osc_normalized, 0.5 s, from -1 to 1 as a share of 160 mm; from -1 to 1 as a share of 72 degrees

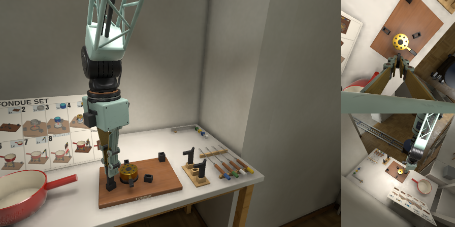R 1004 203 817, 0 0 -100, -89 -45 0, 9. Camera 462 223 1200, 87 -36 -34, -37 -93 3

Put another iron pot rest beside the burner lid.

[-0.001, -0.001, 0.093, -0.001, 0.001, 0.000, 0.73]
